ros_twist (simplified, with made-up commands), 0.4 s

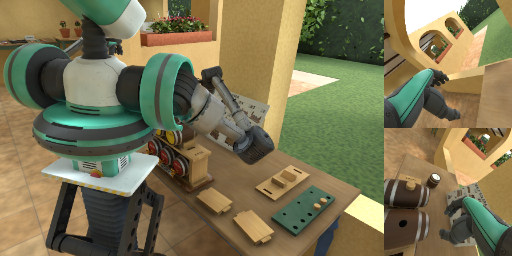R 450 -173 289, 0 1 -100, 90 43 0, 38, tips 15 20 124, 24 73 126, 7 74 126, -10 40 66, -22 39 60. L 601 327 460, 42 14 -90, -90 -5 -43, 81, tips 15 1 125, 21 -95 126, 4 -95 126, -13 -95 122, -27 -95 107. Base. Camera -546 -429 712, 86 25 -44, 29 -96 2

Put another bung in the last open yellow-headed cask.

right_twist: {linear: {x: 0.006, y: -0.217, z: -0.058}, angular: {x: 0.00, y: 0.00, z: -0.71}}
right_gripper: {position: 0.038}
right_thumb: {thumb_x: 0.000, thumb_y: 0.000, thumb_z: 0.000}
right_index: {index_x: 0.000, index_y: 0.000, index_z: 0.000}
right_middle: {middle_x: 0.000, middle_y: 0.000, middle_z: 0.000}
right_ring: {ring_x: 0.000, ring_y: 0.000, ring_z: 0.000}
right_little: {little_x: 0.000, little_y: 0.000, little_z: 0.000}
left_twist: {linear: {x: 0.000, y: 0.000, z: 0.000}, angular: {x: 0.00, y: 0.00, z: 0.00}}
left_gripper: {position: 0.081}
left_thumb: {thumb_x: 0.000, thumb_y: 0.000, thumb_z: 0.000}
left_index: {index_x: 0.000, index_y: 0.000, index_z: 0.000}
left_middle: {middle_x: 0.000, middle_y: 0.000, middle_z: 0.000}
left_ring: {ring_x: 0.000, ring_y: 0.000, ring_z: 0.000}
left_little: {little_x: 0.000, little_y: 0.000, little_z: 0.000}
cmd_vel: {linear: {x: 0.000, y: 0.000}, angular: {z: 0.000}}
